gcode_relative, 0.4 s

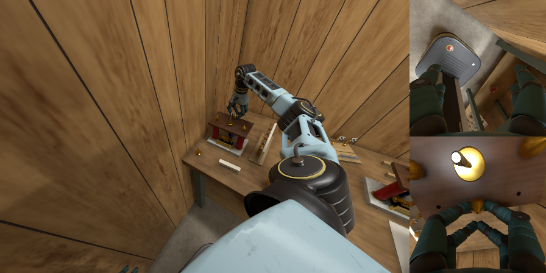R 451 -594 931, 0 0 -100, 99 11 0, 18, tips 18 -17 131, 19 17 131, -19 5 128, -19 -6 128. L 240 171 709, 11 -37 -92, 67 -65 34, 112, tips 19 66 131, 19 -66 131, -19 -66 131, -19 66 131. Base. Head -42 45. Camera 112 -57 1375, 53 -47 -71, -67 -74 0

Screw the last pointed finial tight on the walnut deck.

T1 G91 G1 X2.6 Y0.2 Z0.8 A0.1 B0.0 C8.2 S3.8
T1 M100 (thumb) -0.5 -14.5 6.5
T1 M100 (index) 0.0 21.9 11.8
T1 M100 (middle) 0.0 12.8 7.9
T1 M100 (ring) 0.0 -13.9 8.6
